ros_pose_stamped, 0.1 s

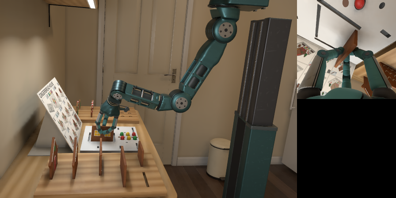R 561 -13 74, 28 -3 -96, -17 98 -8, 5, tips 0 -15 153, 8 4 150, -7 4 152. Base. Camera 350 1161 513, 1 -97 -22, -100 -3 7
pose: {position: {x: 0.5609, y: -0.0134, z: 0.0738}, orientation: {x: -0.090, y: 0.986, z: -0.026, w: 0.140}}
gripper: {position: 0.0048}
thumb: {thumb_x: 0.0000, thumb_y: -0.0153, thumb_z: 0.1529}
index: {index_x: 0.0077, index_y: 0.0045, index_z: 0.1497}
middle: {middle_x: -0.0069, middle_y: 0.0040, middle_z: 0.1517}
base: {forward: 0.0000, left: 0.0000, turn_left: 0.000}

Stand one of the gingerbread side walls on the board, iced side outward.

pose: {position: {x: 0.5633, y: -0.0127, z: 0.0698}, orientation: {x: -0.091, y: 0.987, z: -0.031, w: 0.127}}
gripper: {position: 0.0000}
thumb: {thumb_x: 0.0000, thumb_y: -0.0029, thumb_z: 0.1471}
index: {index_x: 0.0017, index_y: -0.0006, index_z: 0.1457}
middle: {middle_x: 0.0041, middle_y: -0.0040, middle_z: 0.1447}
base: {forward: 0.0001, left: 0.0000, turn_left: 0.000}
